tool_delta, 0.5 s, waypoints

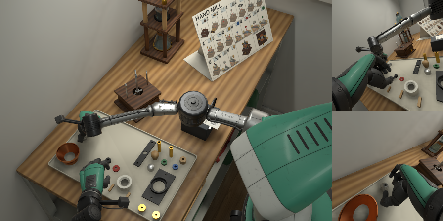R -330 1098 785, -35 94 -1, -3 0 100, 28, tips 16 17 107, 16 77 108, 6 43 74, -10 40 66, -21 39 60. L -199 1023 565, 13 83 54, 20 51 -84, 16, tips 15 -32 124, 21 -62 125, 4 -62 125, -13 -63 122, -28 -65 109. Base. Camera 2004, -1 78 63, 100 1 0

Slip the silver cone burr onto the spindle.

R484507546500500500499t500500500i500500500m500500500r500500500l500500500 L500500500500500500501t500500500i500500500m500499500r500499500l500501500 B500500500
